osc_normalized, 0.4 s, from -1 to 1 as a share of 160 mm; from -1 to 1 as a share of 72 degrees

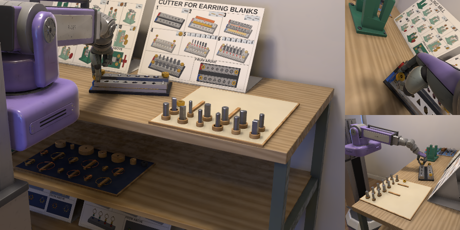R 624 179 54, 1 2 -100, 80 60 1, 17, tips 13 31 121, 24 64 123, 7 63 122, -8 29 69, -16 30 60. Base. Camera -864 -854 626, 83 42 -37, 45 -89 1

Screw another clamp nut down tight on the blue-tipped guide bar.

[-0.004, 0.004, -0.001, -0.001, -0.002, -0.551, 0.94, 0.000, 0.000, 0.000, 0.000, 0.000, 0.000, 0.000, 0.000, 0.000, 0.001, 0.000, -0.024, -0.004, -0.001, -0.014, 0.000, 0.000, 0.000]
